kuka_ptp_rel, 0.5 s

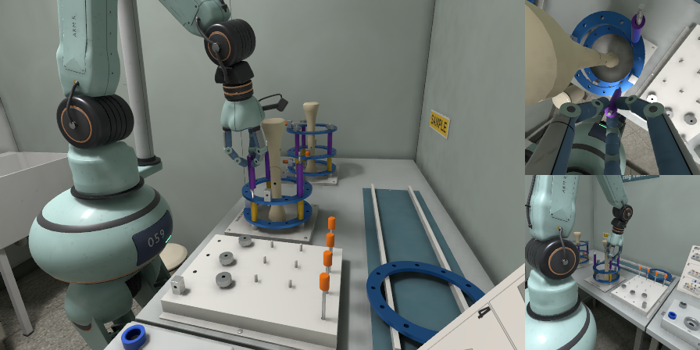R joints -1 3 130 19 44 78, 338 66 165, 0 23 -97, -1 -97 -23, 11, tips 0 -14 146, 12 6 145, -11 6 146. Torso joints 313. Base. Camera 560 -535 349, -29 90 -33, 96 29 -6

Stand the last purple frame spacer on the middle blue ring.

PTP_REL {A1 0.38, A2 2.66, A3 1.52, A4 2.55, A5 -3.74, A6 -3.29}
GRIP(0.0)
